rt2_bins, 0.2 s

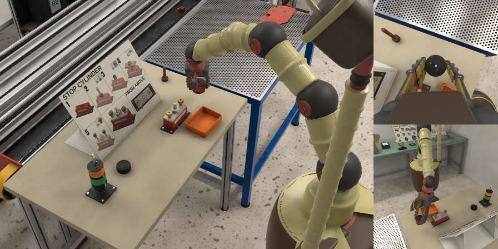R 783 -166 97, 28 -34 -90, -78 -62 -1, 55. Base. Camera -318 938 1383, 52 -49 -70, -69 -72 -2

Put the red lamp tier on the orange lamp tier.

0 127 134 135 128 128 137 170 128 128 128
